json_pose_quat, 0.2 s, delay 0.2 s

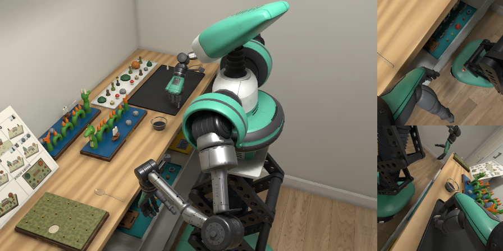R 363 -312 21, 0 6 -100, 2 100 6, 1, tips 15 34 125, 16 56 126, 7 44 68, -10 40 60, -21 39 54. L 181 268 -28, -61 10 -78, -74 26 61, 96, tips 15 12 123, 21 -106 124, 4 -106 125, -13 -107 122, -28 -104 102. Base. Camera -190 1032 1035, 27 -74 -62, -94 -35 1
{"right": {"position": [0.363, -0.312, 0.021], "rotation": [0.002, -0.010, -1.000, -0.029], "gripper": 0.001, "thumb": [0.015, 0.034, 0.125], "index": [0.016, 0.056, 0.126], "middle": [0.007, 0.044, 0.068], "ring": [-0.010, 0.040, 0.060], "little": [-0.021, 0.039, 0.054]}, "left": {"position": [0.181, 0.268, -0.028], "rotation": [0.230, 0.560, -0.761, -0.233], "gripper": 0.096, "thumb": [0.015, 0.012, 0.123], "index": [0.021, -0.106, 0.124], "middle": [0.004, -0.106, 0.125], "ring": [-0.013, -0.107, 0.122], "little": [-0.028, -0.104, 0.102]}, "base": [0.000, 0.000, 0.000]}

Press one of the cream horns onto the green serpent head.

{"right": {"position": [0.363, -0.313, 0.034], "rotation": [0.001, -0.010, -1.000, -0.029], "gripper": 0.000, "thumb": [0.016, 0.040, 0.123], "index": [0.017, 0.051, 0.124], "middle": [0.007, 0.044, 0.067], "ring": [-0.011, 0.042, 0.059], "little": [-0.021, 0.041, 0.054]}}
